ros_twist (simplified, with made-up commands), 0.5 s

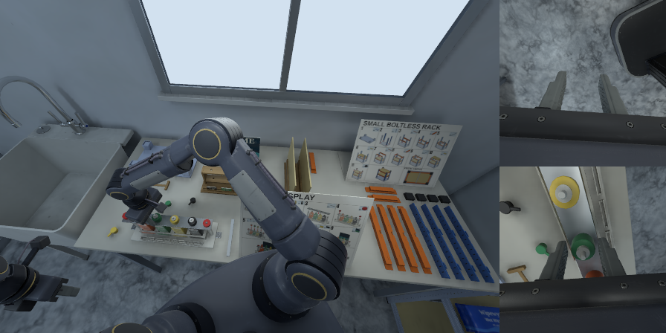R 440 159 136, 0 0 -100, -75 66 0, 40. L 299 402 182, 0 0 -100, -50 -86 0, 42. Base. Head -25 52. Camera 41 -29 799, 56 -26 -79, -42 -91 0

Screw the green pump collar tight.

right_twist: {linear: {x: -0.001, y: -0.001, z: -0.001}, angular: {x: 0.00, y: 0.00, z: -0.11}}
right_gripper: {position: 0.022}
left_twist: {linear: {x: 0.000, y: 0.000, z: 0.000}, angular: {x: 0.00, y: 0.00, z: 0.00}}
left_gripper: {position: 0.042}
cmd_vel: {linear: {x: 0.000, y: 0.000}, angular: {z: 0.000}}
head: {pan: 0.00, tilt: 0.00}
